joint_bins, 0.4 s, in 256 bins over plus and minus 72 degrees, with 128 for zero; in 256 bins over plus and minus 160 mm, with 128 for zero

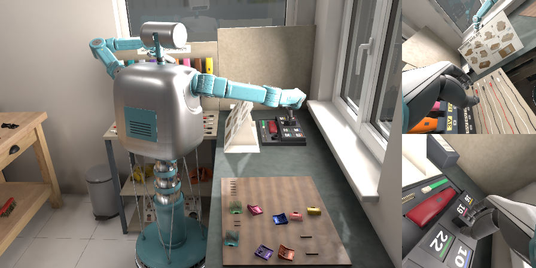R joints 69 59 -76 50 113 -44 -48, 573 -508 75, 1 -1 -100, 92 38 1, 14, tips 15 33 125, 22 61 125, 4 62 126. L joints 141 63 -112 132 109 -55 13, 372 160 353, 0 0 -100, -58 82 0, 30, tips 15 -24 125, 21 -69 125, 4 -69 125. Torso joints 324. Base. Camera -1219 -897 878, 79 43 -44, 46 -89 -5

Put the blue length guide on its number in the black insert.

133 134 130 137 127 118 124 37 128 128 128 128 128 128 128 128 128 128 128 128 128 128 128 128 79 128 128 128 128 128 128 128 128 128 128 128 128 128
